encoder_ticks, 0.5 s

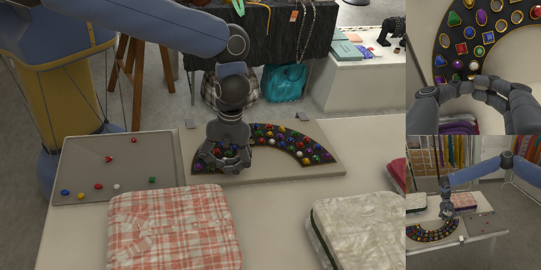R joints 108 8 -124 72 -66 26 116, 923 -6 20, 0 0 -100, 80 61 0, 0, tips 0 -9 159, 15 9 160, -15 8 160. Torso joints 521. Base. Camera 1339 -530 725, -52 54 -66, 70 71 3
3280,2141,641,2862,1297,2349,3372,0,0,-9,159,15,9,160,-15,8,160,521,0,0,2048

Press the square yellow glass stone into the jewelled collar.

3265,2138,631,2858,1312,2342,3376,0,0,-10,157,15,8,158,-15,8,158,520,0,0,2048
